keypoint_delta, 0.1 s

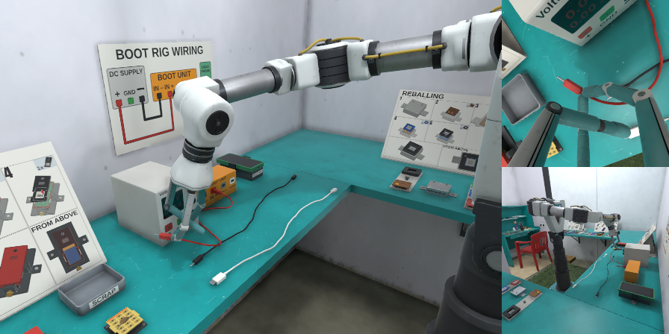R -169 412 614, -31 95 7, 93 32 -21, 29, tips 0 53 155, 6 -2 195, -4 -2 195. Base. Camera 487, 0 38 93, 100 1 0

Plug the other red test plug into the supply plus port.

R520504505504499525509502502i486498495m514497495 B500500500
